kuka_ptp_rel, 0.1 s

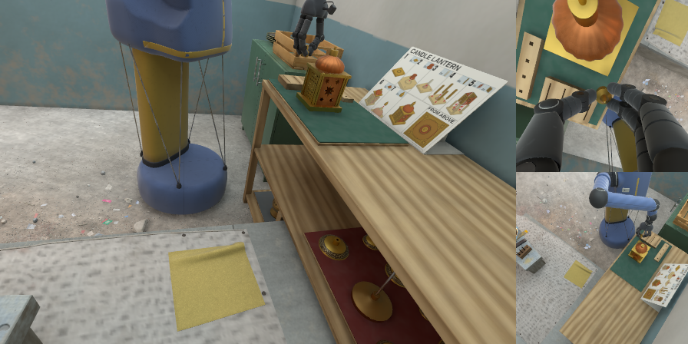R joints 126 17 -109 123 -69 22 -48, 585 16 997, 6 -7 -100, -48 -88 3, 16, tips 0 -20 176, 15 18 178, -15 19 178. Torso joints 587. Camera 893 -1065 1191, -28 76 -59, 88 45 16

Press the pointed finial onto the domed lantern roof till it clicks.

PTP_REL {A1 1.07, A2 0.46, A3 -0.52, A4 -1.78, A5 -0.19, A6 1.17, A7 -5.99}
GRIP(0.9)
